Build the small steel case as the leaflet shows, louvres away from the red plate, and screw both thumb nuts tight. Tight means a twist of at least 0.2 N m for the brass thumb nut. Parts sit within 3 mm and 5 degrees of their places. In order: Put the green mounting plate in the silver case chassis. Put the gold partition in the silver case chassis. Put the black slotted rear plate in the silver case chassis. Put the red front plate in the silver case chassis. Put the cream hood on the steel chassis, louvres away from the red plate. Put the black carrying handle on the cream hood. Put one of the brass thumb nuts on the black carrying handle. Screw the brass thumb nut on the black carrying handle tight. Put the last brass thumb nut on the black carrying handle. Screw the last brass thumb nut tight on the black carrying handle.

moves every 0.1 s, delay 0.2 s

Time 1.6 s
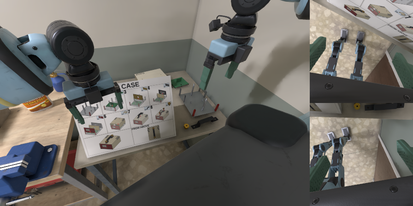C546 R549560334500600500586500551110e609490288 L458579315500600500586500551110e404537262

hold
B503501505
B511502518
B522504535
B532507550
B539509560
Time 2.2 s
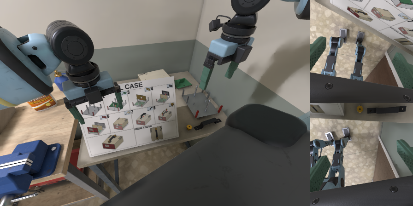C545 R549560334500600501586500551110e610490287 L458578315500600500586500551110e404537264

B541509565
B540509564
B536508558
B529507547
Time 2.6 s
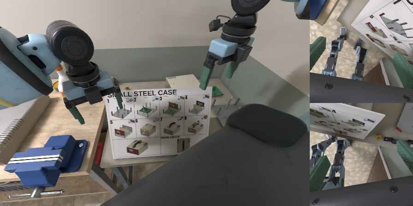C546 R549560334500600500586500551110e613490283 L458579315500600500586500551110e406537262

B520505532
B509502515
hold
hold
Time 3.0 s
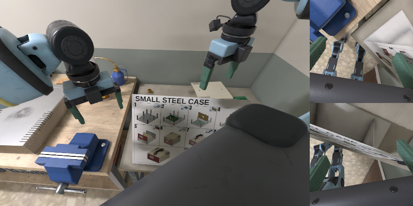C546 R549560334501600500586500551110e611490286 L458579315500600500586500551110e405537261

hold
hold
hold
hold
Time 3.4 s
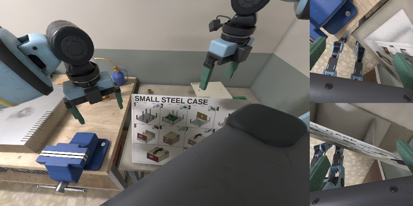C545 R549560334500600500586500551110e609490289 L458579315500600500586500551110e403537262

hold
hold
hold
R501500501
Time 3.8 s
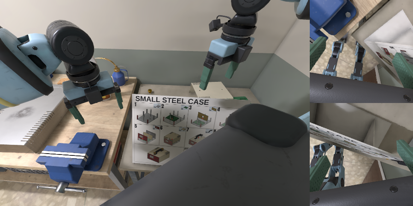C545 R549560334500600500586500551110e609490288 L458579315500600500586500551110e403537262

R503499501500501501500
R505499501500502502500
R507499502500503503500
R509499503500503503500
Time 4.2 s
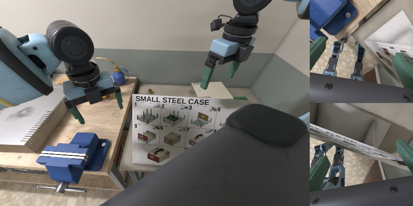C546 R550560334499600500587501550110e610491288 L458579315500600500586500551110e404537262

R509499503500503504500e515514497
R510499503500503505500e517517497
R511500503499503505500e516518496
R511501503499504505500e516520497
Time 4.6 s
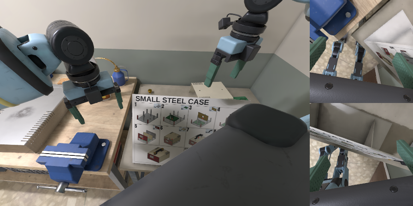C546 R554560336493600500589506546110e615495286 L458579315500600500586500551110e404537262

R510502503499504506500e517523497
R510502503499503507500e517524497
R509505503498502507500e516526500
R507506503497502507500e515529502
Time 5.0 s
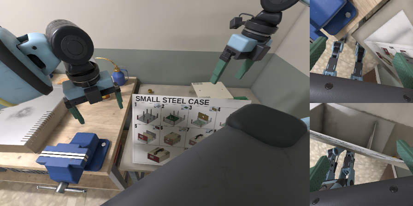C546 R559560337484599500590515541110e623504284 L458579315500600500586500551110e404537262

R504507503497501507500e513531505
R501509503497500507500e510532507
R498508503497499507500e508532509
R495509503497497507500e505533513
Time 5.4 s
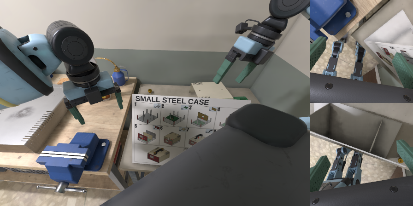C546 R561563338473596496588526538110e629517286 L458579315500600500586500551110e404538262

R492508504497496506500e502531515
R488509504497495505500e499531518
R485508504498494505500e495528520
R482505504498493504500e492524522
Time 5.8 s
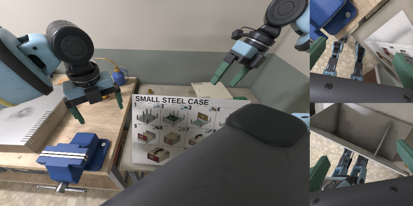C545 R558567340464593490584537541110e631530291 L458579315500600500586500551110e404537262

R480505504498492502500e488521526
R478503504499491501500e486518526
R477501503500491500500e484515526
R477498503501491499500e482511526
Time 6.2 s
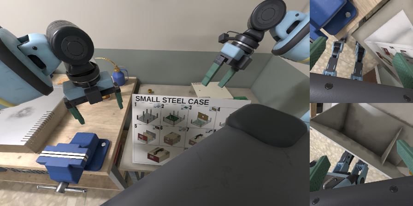C546 R550569341460590483576543549110e628541301 L458579315500600500586500551110e404537262

R477496503502491498500e480503526
R477495502502490497500e478498525
R476492502503490496500e478496524
R478488502505491496500e479490520
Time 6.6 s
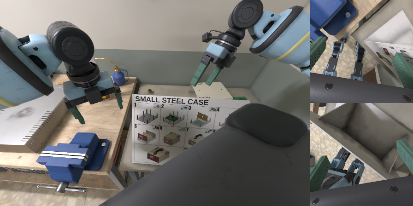C545 R541569343465591479570541559110e620546312 L458579315500600500586500551110e404537262

R481491502505492494500e479487518
R483489502505492494500e478486517
R485488502505493494500e478484515
R487488502506494493500e480482512
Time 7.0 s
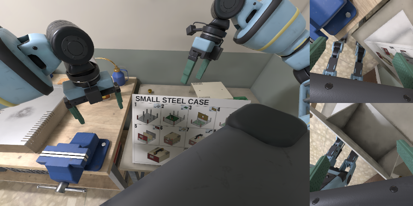C546 R531564344475595481564531571110e610542321 L458579315500600500586500551110e404537262

R488487501506495493500e483482509
R490488501506496494500e484483507
R492488502506496494500e486483505
R493489502506497494500e487484504
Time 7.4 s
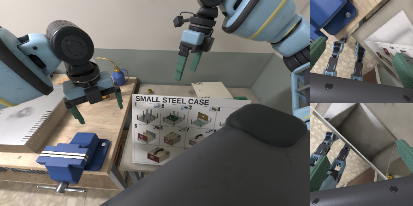C546 R526559344486598487560518578110e601535327 L458579315500600500586500551110e404537262

R494490501505498495500e488485503
R496491501504498495500e491485501
R497492501504498496500
R498492501504499497500
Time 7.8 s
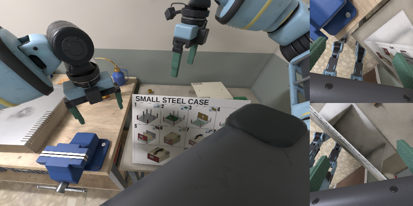C546 R523554345495600495557507582110e595528328 L458579315500600500586500551110e404537262

R499495500502500497500
R499497500501500498500
Re501495498
hold
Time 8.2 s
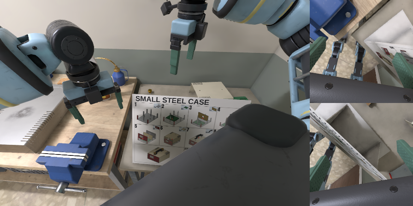C546 R522551345500600499556501583110e592524329 L458579315500600500586500551110e404537262

R500499500
hold
hold
R506504503501498500460
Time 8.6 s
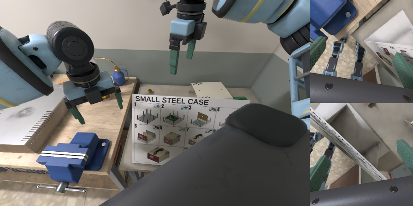C545 R522551345500600500556500583110e592523329 L458579315500600500586500551110e404538262

R514508506501497499460
R526515510500496498460
R537521515500494497460
R545525519500492497465
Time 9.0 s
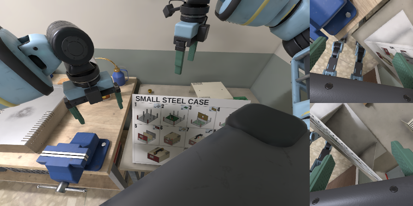C546 R526554347501600501554499584086e594524328 L458579315500600500586500551110e404537262

R550528520499491496500
R552529521499491496500
R552529522500492496500
R552529521500492496500
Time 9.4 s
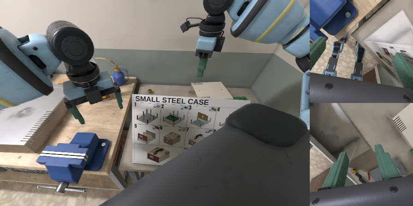C546 R543563354505600500545498590044e606533323 L458579315500600500586500551110e403537262

R552529521500491496500
R552529522500491496500
R551529522500491495500
R549528521500492496500
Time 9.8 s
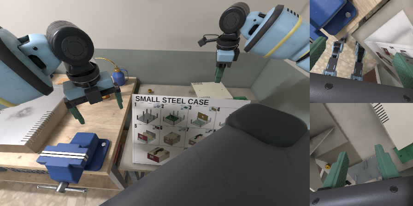C546 R569578365512599500531496595044e617541315 L458579315500600500586500551110e404537262

R548527520499492496500
R549527521499492496500
R551529522500491496500
R552530522500491496500
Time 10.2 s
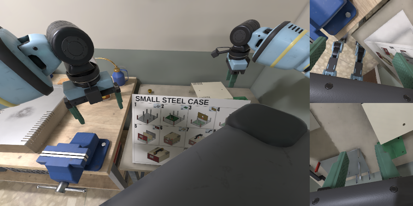C546 R591590374518598500518496598044e622545309 L458579315500600500586500551110e404537262

R551529522499491495500
R551529522499491495500
R550528523499492496500
R546526521499492496500
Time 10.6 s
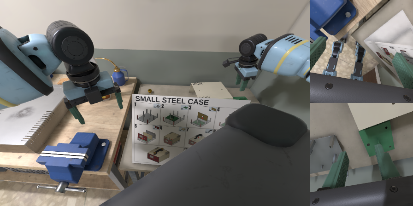C546 R614603383524597501505498600044e623547308 L458579315500600500586500551110e403537262

R540523518499493497500e488500514
R528516514500495498500e489499512
R517508511501497498500e491500509
R507504505
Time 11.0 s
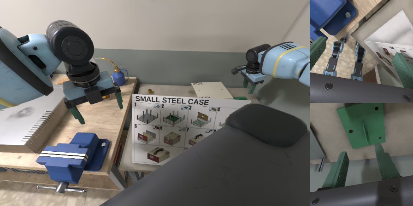C546 R633614390528596501494501600044e619548313 L458579315500600500586500551110e404537262

hold
R500501501
hold
hold
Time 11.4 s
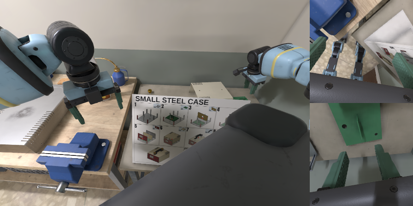C546 R637616392529596502492500600044e616548316 L458579315500600500586500551110e404537262

R499505500
R499512500
R499520500
R498527501500501500500
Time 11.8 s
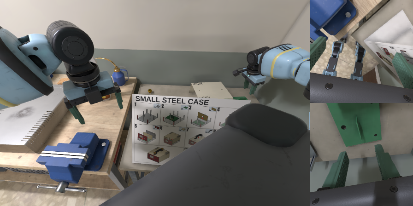C546 R637618392529596503492500600044e616549316 L458579315500600500586500551110e404537262

R499527501
R499524500
R500521500
R500519500
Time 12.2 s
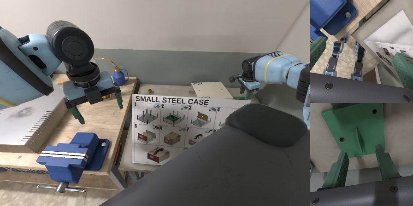C546 R636628393530596502493500600044e613551318 L458579315500600500586500551110e404537262

R500513500
R500508500
hold
R499501500
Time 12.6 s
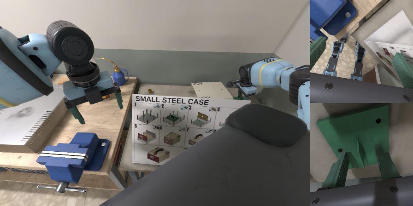C546 R636635393529596502493500600044e611554320 L458579315500600500586500551110e404537262

R500500500500500500460
R500500500500500500460
R500500500500500500460
R500500500500500500472
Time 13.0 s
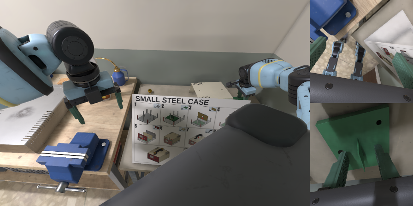C546 R636636393529596502493500600043e610555321 L458579315500600500586500551110e404537262

hold
hold
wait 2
R500496500
R500490499
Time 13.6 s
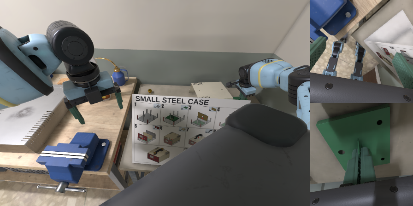C546 R636636393530596502493500600001e610555321 L458579315500600500586500551110e404537262

R500480497
R500469494500501500500
R500456486500502500500
R500448479500502500500
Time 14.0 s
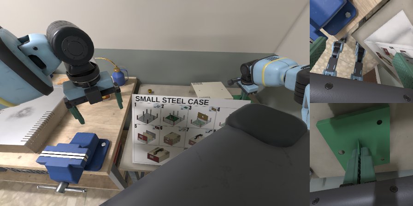C546 R636630392529596502493500600001e613553319 L458579315500600500586500551110e404537262

R501446473500503500500
R500448469499503501500
R500457463499503500500e522506465
R500468457499503500500e521511463
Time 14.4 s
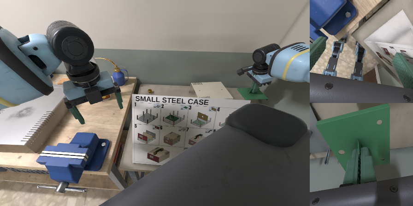C546 R636608382529596502497499600001e624548307 L458579315500600500586500551110e404537262

R500481449500503500500e521515456
R500490443500503501500e519513452
R500501439499503501500e517506447
R500507438498503500500e514495444
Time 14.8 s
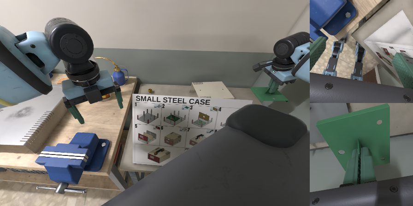C546 R636595362529596501501499600001e634552289 L458578315500600500586500551110e404537262

R499511440499503500500e510485443
R499516444
R499518457499502501500
R500519471
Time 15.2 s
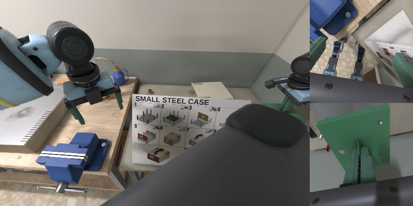C546 R636598339530595499505499600001e640551265 L458579315500600500586500551110e404538262

R500515486
R500509495
R499504499
hold
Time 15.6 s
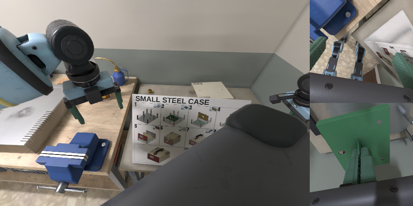C546 R636606325529596498506500600001e640550252 L458579315500600500586500551110e404537262

hold
hold
R500502501500501499500
R501504501
R501507500
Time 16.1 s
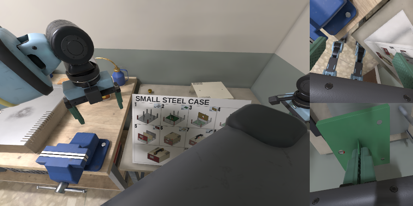C546 R636607325529596498506500600001e640550252 L458579315500600500586500551110e404537262

R501510500500501500500e500504500
R500512500e500505501
R500511500
R500509500
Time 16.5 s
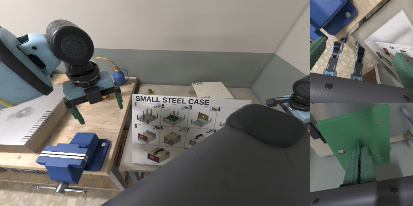C546 R637611325530595497508500600001e640551253 L458579315500600500586500551110e404537262

R500506500
R500503500
hold
hold
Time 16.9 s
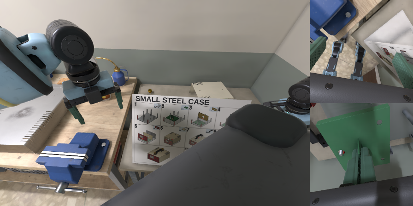C546 R637614325530595497508500600001e640551253 L458579315500600500586500551110e404537262

hold
R499500499
R499502499
R500503500
R500505500
R500506500
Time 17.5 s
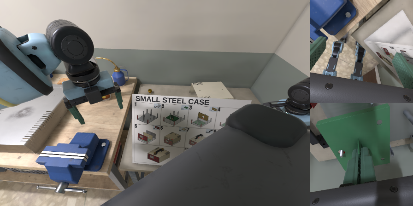C546 R636615325530595497508500600001e640551253 L458579315500600500586500551110e404537262

R500504500
R500502500
hold
R500500500
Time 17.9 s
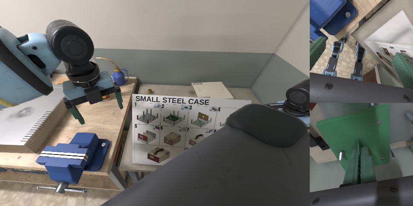C546 R637617325530595497508500600001e640551254 L458579315500600500586500551110e404537262

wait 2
R499504500
R499509500
R500516500e500505502
R500523500e500507503
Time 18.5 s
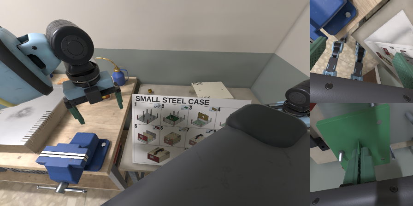C546 R636618325530595497508500600001e640551254 L458579315500600500586500551110e404537262

R500524500501500499500e500505505
R500521500e500503505
R499517500e500502504
R499514499e499503505
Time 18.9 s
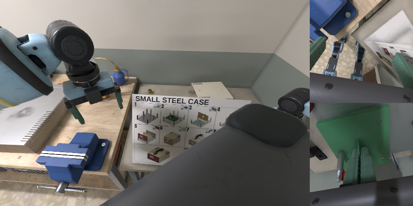C546 R636628325530595498508500600001e640554256 L458579315500600500586500551110e404537262

R500509500
R500505500
hold
hold
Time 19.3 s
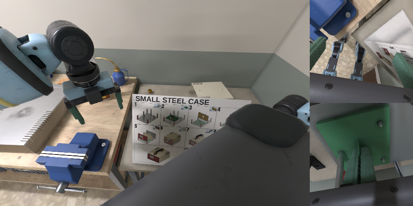C546 R637634325530595498508500600002e640554257 L458579315500600500586500551110e404537262

hold
hold
R500503500500501500516
hold
R500502500500500500500
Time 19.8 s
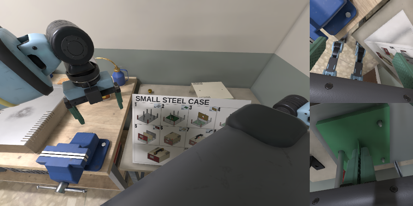C545 R637634325531595498508499600001e640554257 L458579315500600500586500551110e404537262

hold
R500499499
R500494499
R500488500
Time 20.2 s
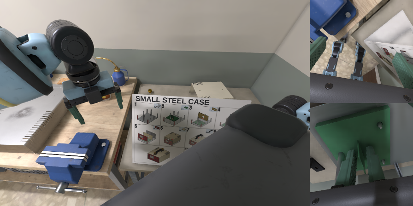C546 R636635325530595498509500600017e640555258 L458579315500600500586500551110e404537262

R500480500
R500471501e500497493
R499463501e500497493
R497459503500500500518e500496497
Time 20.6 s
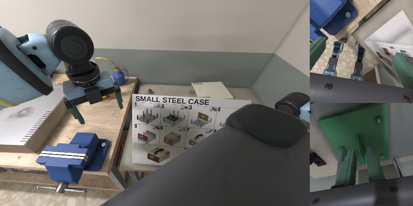C546 R636630325530595498509499600017e640553256 L458579315500600500586500551110e404537262

R489459510e501494507
R481462518e500497521
R472466526499500501500e499498534
R467470531e497491543
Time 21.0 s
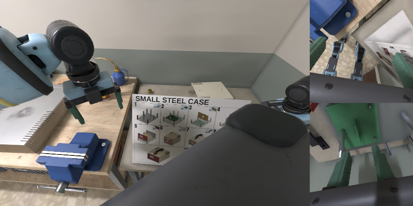C545 R634613327530595498509499600035e640552255 L458579315500600500586500551110e404537262

R463471536500500501500e494487549
R459471537500500501500e490492552
R458470538500500501500e485496554
R458470538500500501500
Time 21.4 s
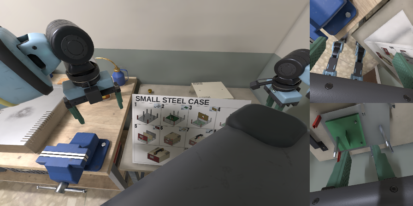C546 R620598340529596498508500600035e639548273 L458579315500600500586500551110e404537262

R460471537500500501500 L500500500
R464473534500500501500
R475482523500500501500
R486490512
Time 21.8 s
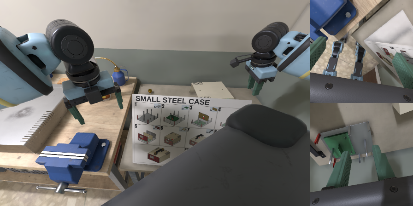C546 R604586354527596498508500600035e631546296 L458578315500600500586500551110e404537262

R492494508
R492494508
R491494508e494496509
R491493508e494495508
